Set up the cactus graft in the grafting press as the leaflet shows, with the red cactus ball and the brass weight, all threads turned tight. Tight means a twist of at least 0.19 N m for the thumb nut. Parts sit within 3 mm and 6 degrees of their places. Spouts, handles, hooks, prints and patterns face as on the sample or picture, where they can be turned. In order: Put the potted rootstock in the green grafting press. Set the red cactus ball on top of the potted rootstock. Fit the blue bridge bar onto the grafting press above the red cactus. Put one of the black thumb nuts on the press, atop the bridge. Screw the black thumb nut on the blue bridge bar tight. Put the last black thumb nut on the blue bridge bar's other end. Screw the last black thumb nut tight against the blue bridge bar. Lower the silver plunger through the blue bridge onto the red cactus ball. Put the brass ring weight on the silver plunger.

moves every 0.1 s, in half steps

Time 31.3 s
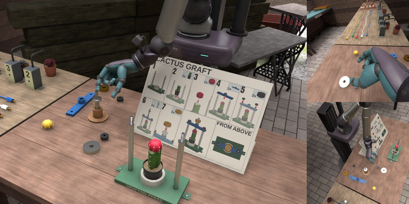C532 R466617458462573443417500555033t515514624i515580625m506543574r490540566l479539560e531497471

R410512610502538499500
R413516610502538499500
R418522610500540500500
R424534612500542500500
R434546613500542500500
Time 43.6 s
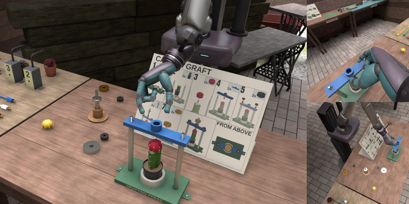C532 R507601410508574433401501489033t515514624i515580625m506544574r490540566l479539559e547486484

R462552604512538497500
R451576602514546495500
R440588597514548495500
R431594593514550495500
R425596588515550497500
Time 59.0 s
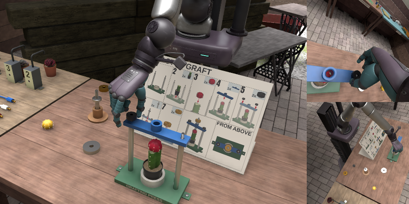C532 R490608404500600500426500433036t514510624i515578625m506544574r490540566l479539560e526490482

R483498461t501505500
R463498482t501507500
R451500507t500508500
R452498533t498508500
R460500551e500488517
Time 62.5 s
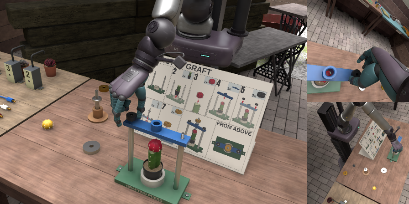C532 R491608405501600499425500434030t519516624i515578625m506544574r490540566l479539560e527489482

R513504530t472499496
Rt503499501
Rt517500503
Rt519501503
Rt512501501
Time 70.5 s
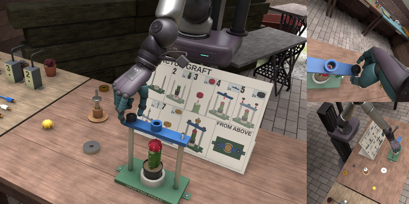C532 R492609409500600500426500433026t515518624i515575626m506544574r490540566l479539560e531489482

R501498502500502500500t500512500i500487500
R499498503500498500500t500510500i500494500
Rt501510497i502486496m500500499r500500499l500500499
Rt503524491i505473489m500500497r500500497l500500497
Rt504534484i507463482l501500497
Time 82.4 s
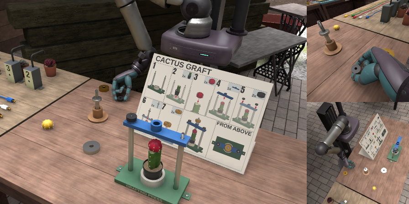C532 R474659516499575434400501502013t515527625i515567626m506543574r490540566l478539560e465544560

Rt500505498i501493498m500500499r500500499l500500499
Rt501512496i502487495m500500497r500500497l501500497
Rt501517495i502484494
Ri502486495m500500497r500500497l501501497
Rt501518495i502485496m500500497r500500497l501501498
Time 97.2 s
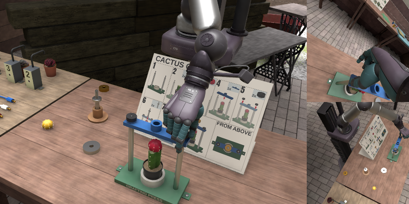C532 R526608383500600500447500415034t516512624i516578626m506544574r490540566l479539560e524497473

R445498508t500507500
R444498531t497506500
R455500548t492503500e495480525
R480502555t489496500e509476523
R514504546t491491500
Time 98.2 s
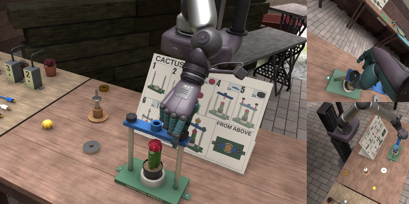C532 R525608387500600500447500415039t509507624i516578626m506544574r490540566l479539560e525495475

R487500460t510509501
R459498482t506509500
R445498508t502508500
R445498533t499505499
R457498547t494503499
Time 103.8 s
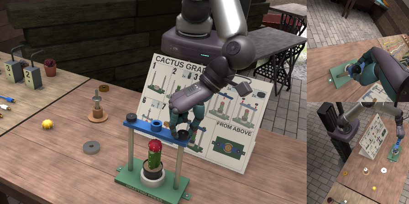C532 R526609392501600499401500487011t511529624i515564625m506545563r490541557l478541551e535500467

R499496506503608501500t510536484r499501499
R500496507503608501500
R500496507502606499500
R502496506502588499500
R503496508502566499500t516536484i506467483r500501500
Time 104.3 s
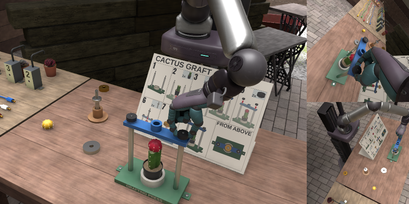C532 R525609392500600499415500553010t505529623i517563625m506545563r490542556l478541551e537512457

R503496508502548499500
R505496507502540499500t520536484i505468484
R501498504500490500500t521536484
Rt522536483
hold
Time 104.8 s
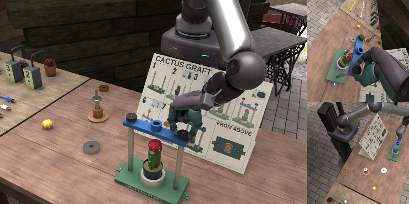C532 R525609392499600500419500559010t507529623i517563625m506545563r490543556l478541551e537515455

Rt522537483
hold
R499498503500502500500
Rt522538482
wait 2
Rt515526491i502477491
Rt504506499i500495499
R499498503499502498500t500498500i500501500
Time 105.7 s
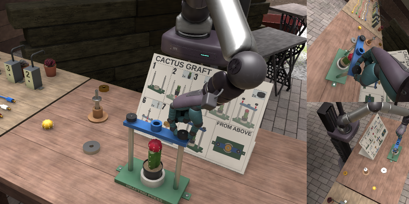C532 R525609392499600500418500557011t507528623i517563625m506545563r490543556l478541551e537515455

R499498503499500498500t501496500i500503500
Rt503492500i500507500m500500501r500500501l500500501
Rt506485500i499516500m500499505r500499502
Rt506490501i498515500m500498507r500498506l501498505
Rt505495501i498507500m500499507r500499504l500499503
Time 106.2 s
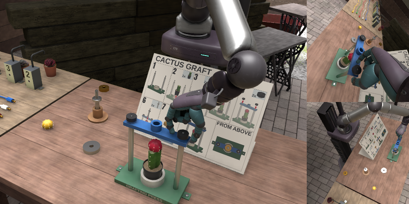C532 R525609392500600499418500557032t512514624i517578626m506544568r490542559l478541553e537514455

Rt503501501i499500500m500500506l501497504
Rr500500502l501498503
R499494503t501496500i500504500l501499503
R499478503m500500501r500500502
R497458507r500500502
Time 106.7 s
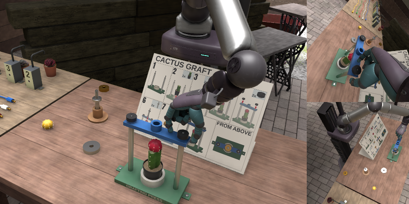C532 R525608392500600499418500557036t515512624i515582626m506543574r490541563l479538558e537514455

R486442522496496501500r500500502l500501501
R470438545492492503500
R447452575485486506500r500499501
R429472602480484506500r500499501
R419492619476480507500
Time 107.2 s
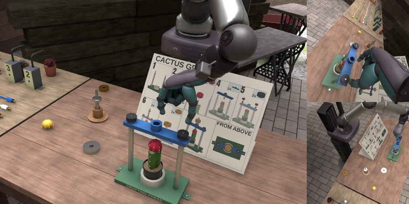C532 R520599398498600494415502553038t515510624i515583625m506543574r490541565l479539559e533500467

R414502626475478505500
R414512629473478506500e495422610
R414520629473478506500
R416528628474478508500
R417534627476478507500
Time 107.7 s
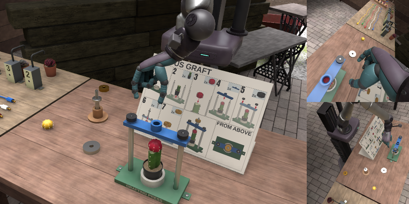C532 R501601424495596474408506538039t515510624i515583625m506543574r490540566l479539559e531485488

R419538623476480507500
R424540620476480504500
R434538608479482505500e500492522
R441536598481482504500e483500511
R447536589483484504500e452506511
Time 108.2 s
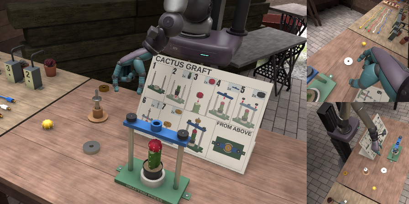C532 R486608445496591458403507524039t515510624i515583625m506543574r490540566l479539559e531481496

R448536587483484504500e414512520
R447536585482484502500e389520530
R444536584481484504500e376528539
R441536587478482503500
R436540595476480504500
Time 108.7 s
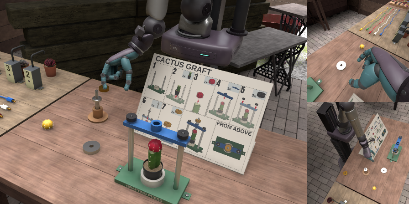C532 R476615460498586449401506515039t515510624i515583625m506543574r490540566l479539559e511485502

R430544603475480505500
R426546611473478506500
R424546612471478508500
R427546613473478506500
R438542601476480504500
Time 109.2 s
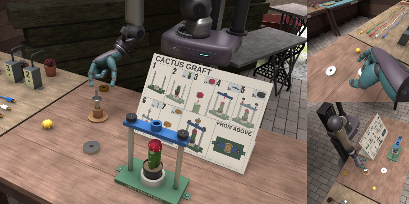C532 R459624482503575434400503499039t515510624i515583625m506543574r490540566l479539559e484499524

R452534582482484505500
R470522555488490503500
R486512529
hold
hold
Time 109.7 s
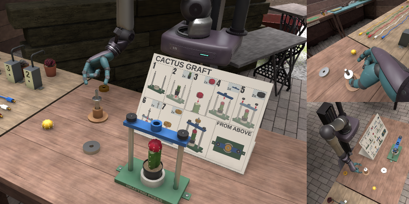C532 R453628493506569428400501492039t515510624i515583625m506543574r490540566l479539559e477508537

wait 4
R503498498
hold
R503500498
hold
hold
hold
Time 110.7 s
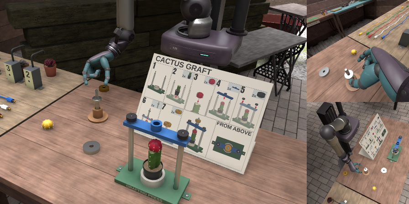C532 R453629492506569428400500492039t515510624i515583625m506543574r490540566l479539559e476508536

R504510492
R508520483
R511534473
R512544468
R511544466
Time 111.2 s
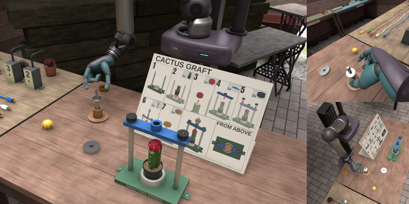C532 R454633489506569428400500492039t515510624i515583625m506543574r490540566l479539559e473512535

R509540467
R507534471501502502500
R506528477
R504518485
hold
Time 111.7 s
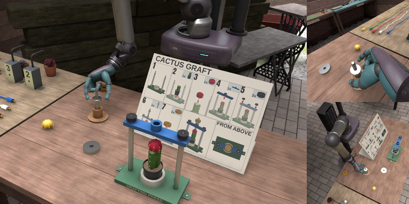C532 R455640483505570428400500492039t515510624i515583625m506543574r490540566l479539559e468520531

hold
hold
hold
R501500502499500498500t500512500i500488500
R501500502501502497500
R501500502499502498500t500511500i500488500
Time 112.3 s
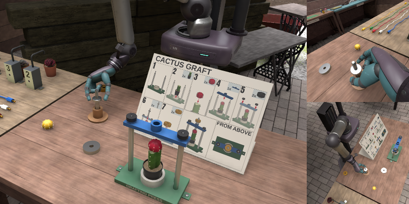C532 R455640483506569428400500493026t515518625i515574626m506543574r490540566l479539559e468521530

R502498499500500500500t500510500i500489500
R502498499499498503500t500509500i500494500
Rt500501499i500496499
Rt501506498i501490497m500500498r500500498l500500499
Rt501513496i502483495m500500497r500500497l501500497
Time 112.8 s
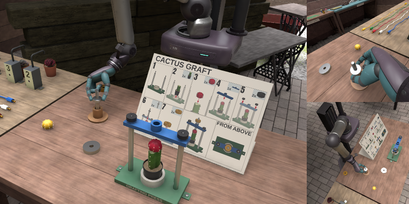C532 R455640483505569428400500492019t515522625i515568626m506543574r490540565l479539559e468521530

Rt501517496i502484495m500500497
Rt501519495i502483495m500500497r500500497l501501497
R503496501m500500497r500500497
R503482501m500500497l500500498
R501464502t502517496m500500497r500500497l500500498
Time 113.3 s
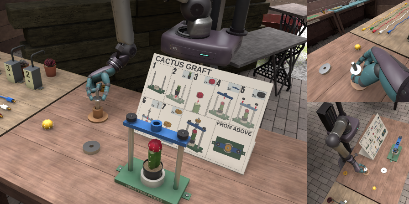C532 R455640483505569428400500492018t515523624i515567625m507544568r490540561l479540555e468520530

R501446502
R503434501m500500497r500501497l500501498
R504428499
R510426493
R523424470t501518496m500501498r500501499l500501498
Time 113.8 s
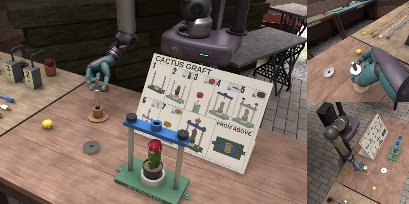C532 R455629483505569428400500492018t515523624i515567625m507544565r490541557l478541552e476508531

R541424443
R558426414
R569428399m500501499r499501499
R575430390
R579430388
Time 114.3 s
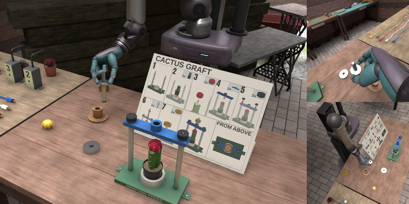C532 R465614467505570428400500492019t515523624i515567625m507545563r490542556l478542551e490494520

R580432387
R580432387
R577434386
R577434386
R577434386
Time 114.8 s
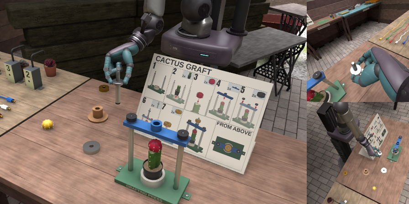C532 R480601444505570428400499492019t515523624i515567625m507545563r490542556l478542551e511483510

R579436385
R581438384
R581442381
R582446383499500498500
R582450383t500518495r500501500
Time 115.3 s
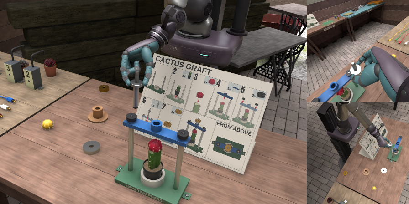C532 R496589421505570428400499492019t515523624i515567625m507545563r490542556l478542551e526479505

R578456391
R570464401
R551488429
R531508457
R514514481
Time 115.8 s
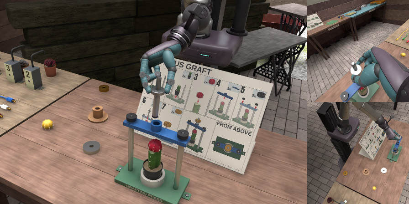C532 R508584402505570428400500492019t514523624i515567625m507545563r490543556l478542551e530481498

hold
hold
hold
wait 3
R497498507
R496498508
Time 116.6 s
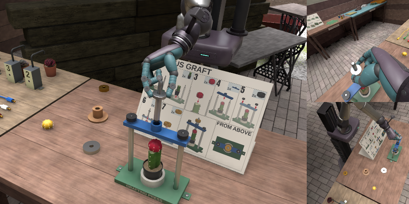C532 R509585401505569428400500492019t514523624i515567625m507545563r490543556l478542551e529482496

hold
hold
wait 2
R498500501
R498504501498500497500
R499508498
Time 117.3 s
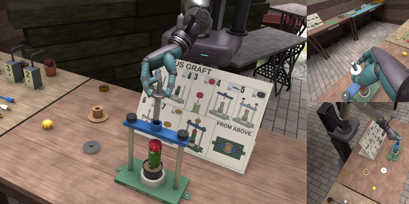C532 R509585402506569428400500492019t514523624i515567625m507545563r490543556l478542551e529482496

R498512501498500497500
R498514501
R499514503497500499500
R499514503
R499514503t502517496
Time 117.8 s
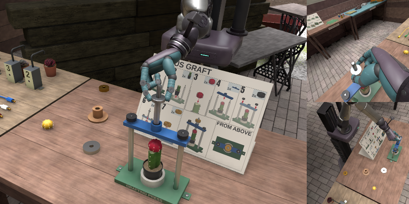C532 R509588401507568427400501492019t514523624i515567625m507545563r490543556l478542551e527483493

R499512503
R499512503
R499514503
R499514503
R499514503
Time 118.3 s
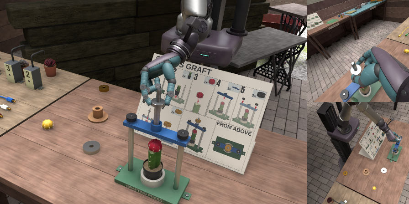C532 R509591401507568427400501492019t514523624i515567625m507545563r490543556l478542551e526485491

R499512503
R499514503
R499514503
R499514503
R499514503
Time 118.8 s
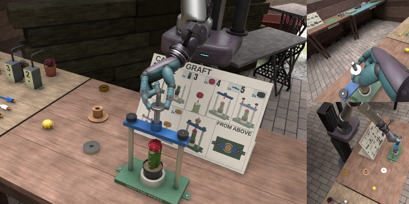C532 R509594401507568427400501492019t514523624i515567625m507545563r490543556l478542551e525486488

R498514504
R498514504
R498514504
R499512503
R499514503
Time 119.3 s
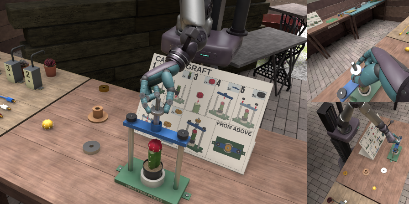C532 R508597401507568427400501492019t514523624i515567625m507545563r490543556l478542551e524488486

R499514503
R499514503
R499512503
R499512503
R499514503
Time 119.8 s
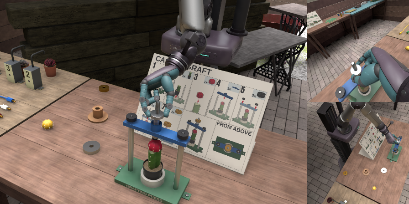C532 R508600401506568427400501492019t514523624i515567625m507545563r490543556l478542551e523490483

R499512503
R499508503
hold
hold
hold
R499498503501502497500t501511498i502490498
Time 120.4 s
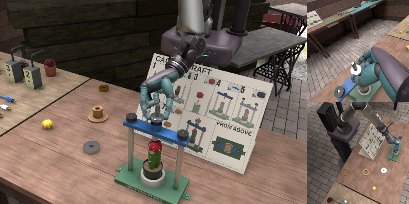C532 R509602401506568427400501492019t514523624i515567625m507545563r490543556l478542551e522491482

Rt500502500i500498500
R499498503501502497500t500498500i500502500
Rt500496500i500503500
Rt500493500i500508500m500499502r500499501l500499501
Rt500490500i500512500m500499505r500500503
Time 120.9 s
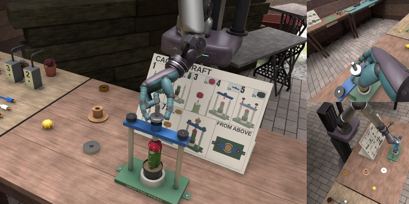C532 R509602401507568427400503493025t514518624i515572625m507545563r490543556l478542551e522491482

Rt501493500i500509500m500499506r500499504l500499504
Rt501497500m500500506r500498507l501497505
Rm500500506l501499506
Rm499499505r500499505
Rr500500502l500501503
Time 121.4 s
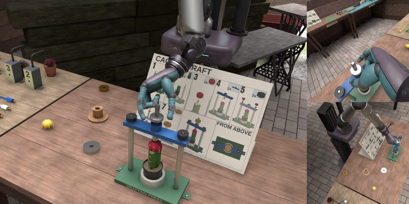C532 R509602401507568427400503493035t515512624i515581625m506544573r490540564l479539558e522491482

Rr500500502l500500502
R499494506t500492500i500508500m500500501r500500501
R497482517
R495466532
R493450546498498501500
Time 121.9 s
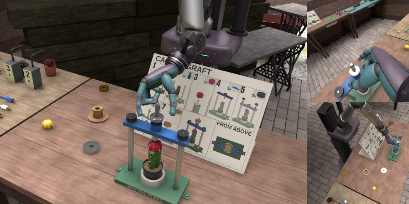C532 R508599404507568427400503493046t515505624i515589625m506543574r490540566l478539560e523489485

R489446561499500503500
R473456577501502502500
R456478588501506502500
R435504600503510501500
R424526605502514499500
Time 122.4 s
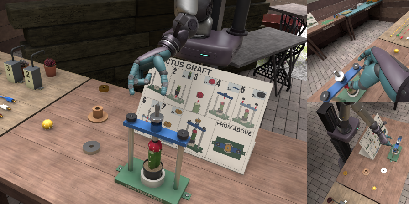C532 R501594419504569427400501496047t515504624i515589625m506543574r490540566l478539560e526482498

R416538608502516499500
R416544608502516499500e447512512
R415546609503516501500e439516510
R415546609504516499500
R415546609504516499500
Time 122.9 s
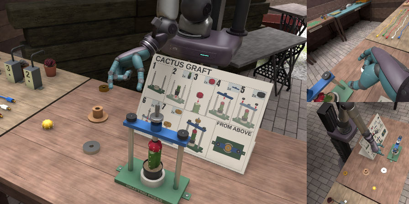C532 R483603440496570429400502507047t515504624i515589625m506543574r490540566l478539560e516484501

R415544609502516499500
R419546611502516499500
R423546614502516499500
R429548616503516501500
R436548619503516501500
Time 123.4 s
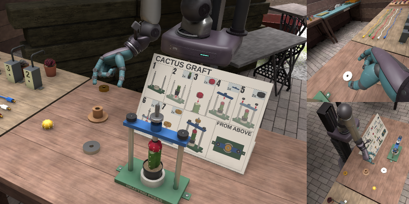C532 R467612462489571431402502518047t515504624i515589625m506543574r490540566l478539560e501489505

R444550623503518501500
R452552625504518499500
R462554628504518499500
R470554630504516499500
R479554633503516501500
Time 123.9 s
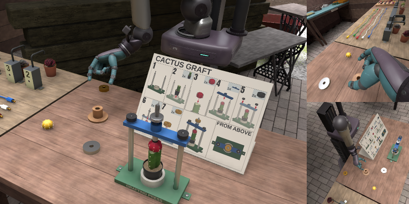C532 R458623487481573434404502529047t515504624i515589625m506543574r490540566l478539560e486499513

R487554633503516501500
R495554634502516499500
R499554634503516501500
R503554636503516501500
R505556635503516501500
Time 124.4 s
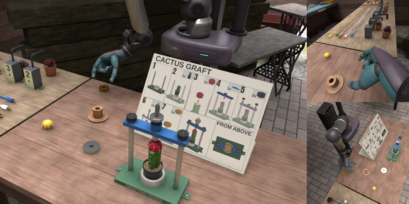C532 R456633514474574438408501539047t515504624i515589625m506543574r490540566l478539560e473513527

R507556634503516501500
R505554632503516501500
R506552629503514501500
R506548619503514501500
R506542600502512499500
